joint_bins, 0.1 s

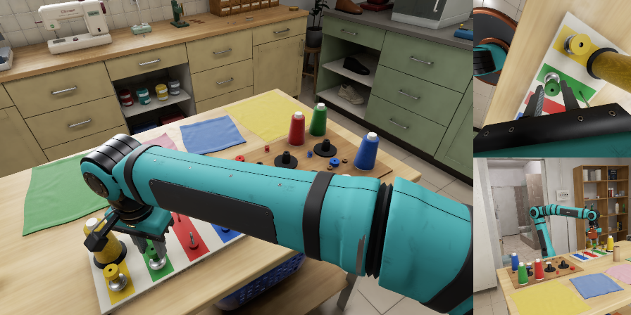R joints -16 -18 117 0 81 78, 451 114 73, 0 0 -100, 88 48 0, 33. Camera 68 211 579, 58 -53 -63, -71 -71 -6

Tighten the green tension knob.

128 128 128 128 128 88 76
